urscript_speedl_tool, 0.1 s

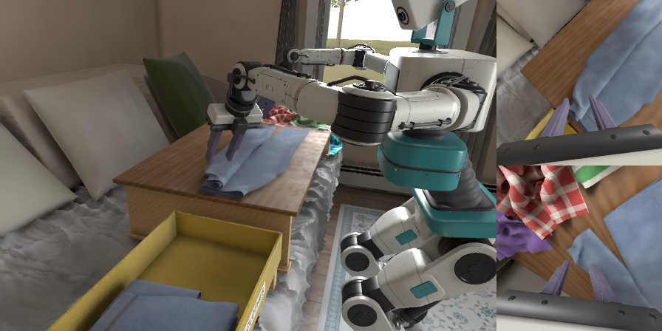R 57 357 1403, -46 88 -14, 40 6 -91, 50. L -71 341 870, -30 88 37, 87 8 49, 50. Base. Camera 1184, 1 39 92, 100 -2 0

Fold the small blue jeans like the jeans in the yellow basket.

speedl(in_tool([-0.012, -0.006, 0.001, -0.22, 0.33, -0.56]), a=5) # right
rq_move(155) # right
speedl(in_tool([0.029, 0.008, 0.009, -0.17, -0.26, 0.51]), a=5) # left
rq_move(156) # left
set_base([0.000, 0.000, 0.00])
